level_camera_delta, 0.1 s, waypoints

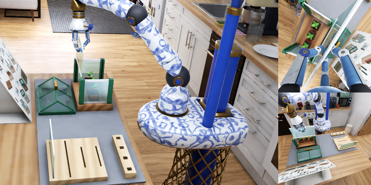R -208 712 1752, 9 98 -20, -97 4 -25, 1, tips 0 -10 147, 7 5 146, -5 5 146. Base. Camera 1873, 5 46 88, 99 -12 0

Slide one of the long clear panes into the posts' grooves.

R499507518500500500499t500510495i492494495m509493494 B500500500
